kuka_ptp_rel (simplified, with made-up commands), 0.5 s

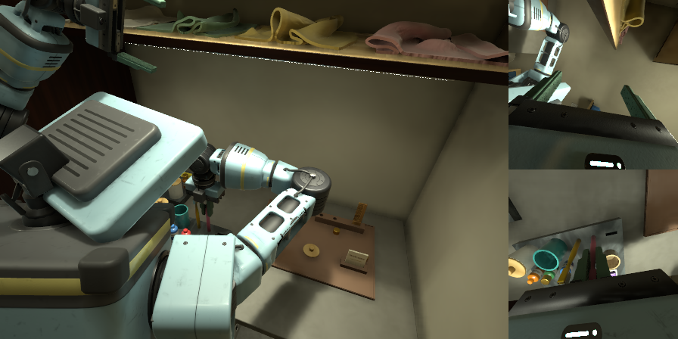R joints 119 45 -89 118 93 -92 94, 439 -184 120, 1 0 -100, -37 -93 -1, 11. L joints 143 2 -44 66 -55 72 -102, 355 -129 647, -22 -92 -32, -4 -31 95, 110. Torso joints 414. Base. Camera -203 -316 734, 82 -2 -57, 0 -100 3

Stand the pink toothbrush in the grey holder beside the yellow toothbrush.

R: PTP_REL {A1 -1.31, A2 0.04, A3 -0.64, A4 0.24, A5 -1.54, A6 0.96, A7 0.14}
R: GRIP(7.5)
